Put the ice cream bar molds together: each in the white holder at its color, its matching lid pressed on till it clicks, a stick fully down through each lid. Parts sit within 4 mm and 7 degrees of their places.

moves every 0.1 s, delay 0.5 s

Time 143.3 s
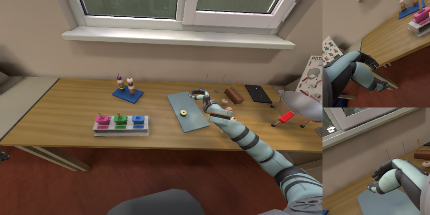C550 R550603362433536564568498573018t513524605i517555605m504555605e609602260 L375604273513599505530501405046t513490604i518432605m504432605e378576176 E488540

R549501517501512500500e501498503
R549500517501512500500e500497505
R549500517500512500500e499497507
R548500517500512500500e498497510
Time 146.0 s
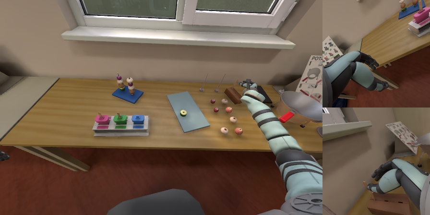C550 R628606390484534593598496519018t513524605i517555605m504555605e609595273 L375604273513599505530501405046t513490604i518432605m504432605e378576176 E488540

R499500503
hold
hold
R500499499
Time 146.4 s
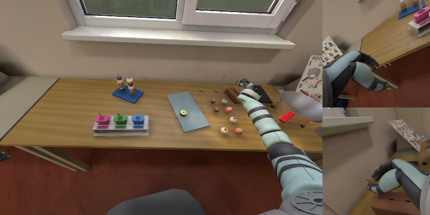C550 R627609396484534593598496519018t513524605i517555605m504555605e605595277 L375604273513599505530501405046t513490604i518432605m504432605e378575176 E488540

R500499499500499501500t500504500i500497500m500497500
Rt500506500i500494500m500495500
R500498499500500500500m500495500
Rt500506500i500494500m500495500
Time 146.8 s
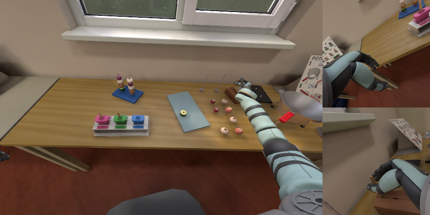C550 R626610398484534593598496519018t513524605i517555605m504555605e603595280 L375604273513599505530501405046t513490604i518432605m504432605e378575176 E488540

Rt499505500i500494500m500495500
Rt499505500i500494500m500495500
Rt500505500i500494500m500494500
Rt500503499i500497499m500499499
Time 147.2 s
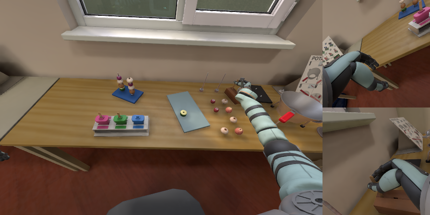C550 R626610398483534592598497519009t513529605i517550606m504551605e603594280 L375604273513599505530501405046t513490604i518432605m504432605e378575176 E488540

Rt501507497i500495497m500499498
Rt501512495i500494497m500498498
Rt501513495i500495497
Ri499495497
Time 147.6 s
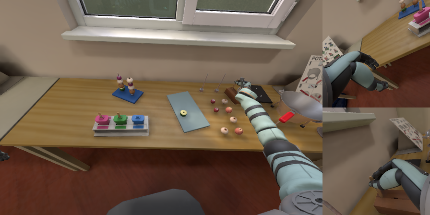C550 R626610398483534592598497519000t513533605i517545606m504546606e603594280 L375604273513599505530501405046t513490604i518432605m504432605e378575176 E488540

Rt501512496i499495497
Ri499495497
R500497499
R501491499
R500482499
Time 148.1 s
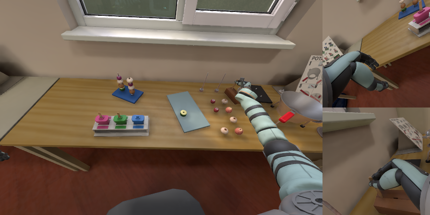C550 R626610398483534592598497519000t513533605i517542605m504544605e603594280 L375604273513599505530501405046t513490604i518432605m504432605e378575176 E488540

R499474498e509490499
R497470497500499500500e511489498
R489471493500497500500e512492494
R479476489500494500500i500496498e512496489
R469482484500492500500e511500485
R462488480500490500500e510503483
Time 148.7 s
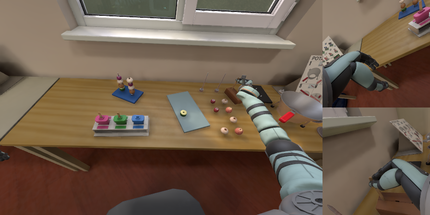C550 R626606398483534592598497519000t512533605i517542605m504544605e604593279 L375604273513599505530501405046t513490604i518432605m504432605e378575176 E488540

R456492478500488500500e509504482
R453494477500486500500e508503483
R452495476500486500500e507502485
R452496476500486500500t503512496i500497498m500497498e506502488
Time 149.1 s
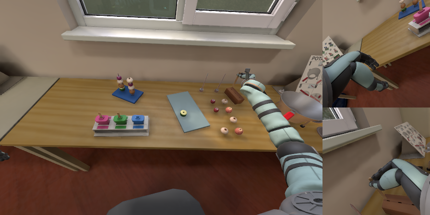C550 R617594394476534591596497526000t512533605i517542605m504545605e611590275 L375604273513599505530501405046t513490604i518432605m504432605e378576176 E488540

R451496477500486500500e504501491
R451495477500486500500e503500493
R451494476500486500500e502500496
R452494476500486500500e501500498
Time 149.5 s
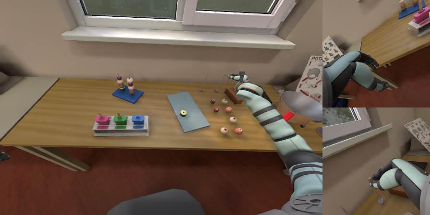C550 R596592384460535585590497544000t512533605i518542605m504545605e614592267 L375605273513599505530501405046t513490604i518432605m504432605e378576176 E488540

R452494477500486500500e500500501
R452494477500486501500e498500504
R451494477500486501500e497500506
R452493477500486500500
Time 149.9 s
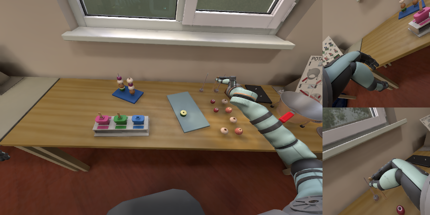C550 R577590375446535577581497559000t512533605i518542605m503545604e615593265 L375605273513599505530501405046t513490604i518432605m504432605e378576176 E488540

R451493477500486500500
R451494477500486500500
R451493477500486500500e490501516
R451494477499486500500e488500518
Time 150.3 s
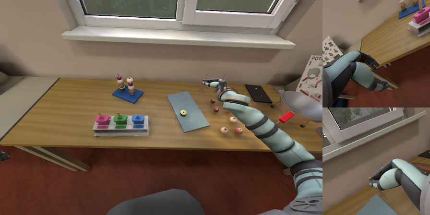C550 R555588365432535564568497573000t512533605i518542605m503545604e615593264 L375604273513599505530501405046t513490604i518432605m504432605e378575176 E488540

R452495478500486500500e484503518
R451495478500486500500e481504519
R451496477500486500500e478505520
R451496477500486500500e476505519
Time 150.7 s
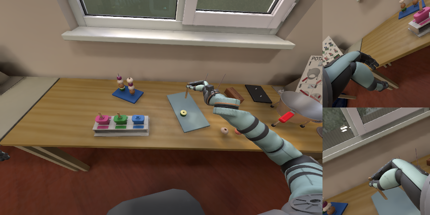C550 R531586354420536547550497587000t512533605i518542605m503545604e610595270 L375604273513599505530501405046t513490604i518432605m504432605e378575176 E488540

R451498477500486500500e473505519
R452500478500487500500e472505518
R456502480500488500500
R460501482500489500500
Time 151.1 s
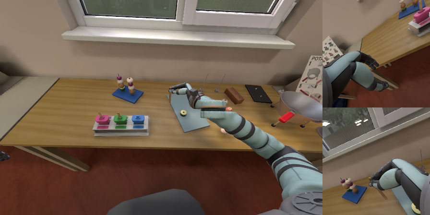C550 R511584345413536533534497594000t512533605i518542605m503545604e605596276 L375604273513599505530501405046t513490604i518432605m504432605e378576176 E488540

R469501485500491500500
R479501489500493500500
R490500494
R498499498
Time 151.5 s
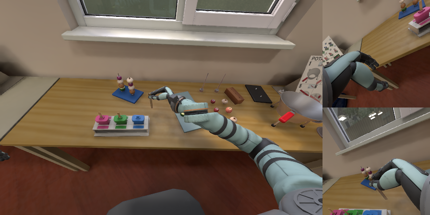C550 R488585334408537513513497599000t512533605i518542605m503545604e590600286 L375604273513599505530501405046t513490604i518432605m504432605e378575176 E488540

hold
hold
hold
hold
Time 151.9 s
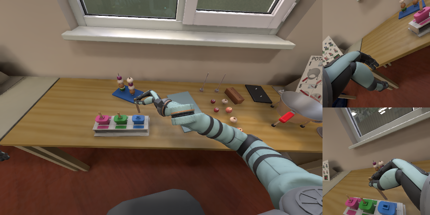C550 R477586329407537504503497600000t512533605i518542605m503545604e584601288 L376605273513599505530501405046t513490604i518432605m504432605e379575176 E488540

R503499499
hold
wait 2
R501500501495501501500
R500502502491502502500t503513495i499497498
